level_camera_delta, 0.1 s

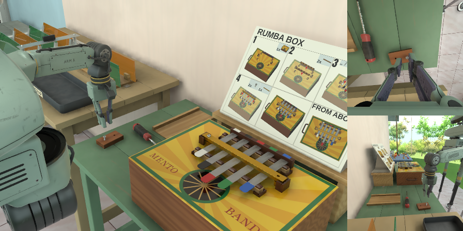R -243 629 1064, 1 100 -1, -83 0 -56, 16. Base. Camera 737, 0 50 87, 100 0 0

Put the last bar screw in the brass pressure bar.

R497502501501497501500 B500500500
